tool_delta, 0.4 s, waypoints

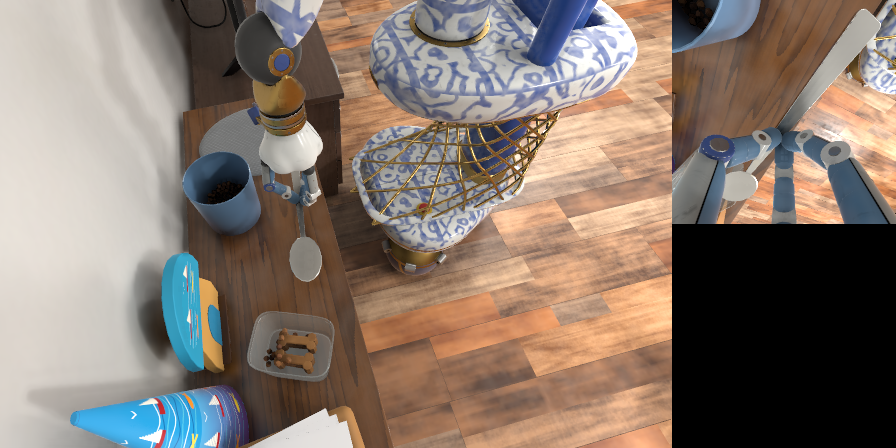R -78 508 359, 4 99 -11, 98 -2 18, 0, tips 0 -12 145, 4 4 146, -6 4 146. Camera 633, -3 86 51, 100 4 0

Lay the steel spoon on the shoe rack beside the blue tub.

R517499579500500499537t500526482i468479466m533481467
